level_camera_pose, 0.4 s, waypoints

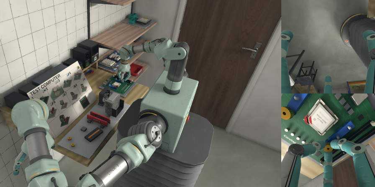R -18 962 1417, 0 100 0, 16 0 99, 13, tips 0 -15 145, 14 6 145, -12 8 145. L -255 704 473, 0 100 0, 9 0 100, 142, tips 0 82 147, 71 -41 147, -71 -41 147. Base. Camera 1011, 7 60 79, 99 -12 0
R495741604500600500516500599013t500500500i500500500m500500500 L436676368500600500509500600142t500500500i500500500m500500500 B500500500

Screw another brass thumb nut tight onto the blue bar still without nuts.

R496741604500600500594500534000t500505498i492497496m508495495
